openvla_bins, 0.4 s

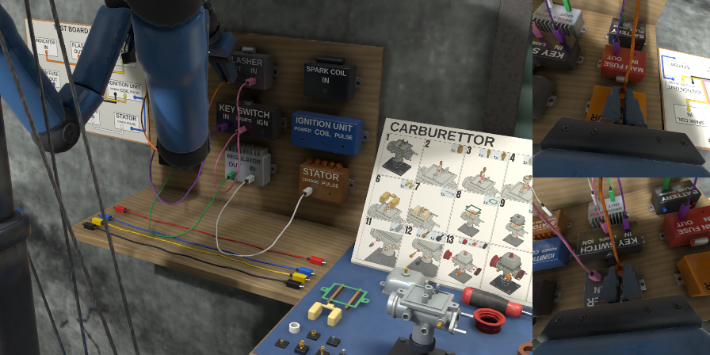R -88 -236 1519, 29 52 80, -88 -18 44, 12. L -246 -267 1595, 28 53 80, -88 -19 44, 12. Base. Camera 677, 2 -93 -36

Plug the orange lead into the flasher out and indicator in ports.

134 126 141 128 128 128 0 134 126 141 128 128 128 0 127 128 128
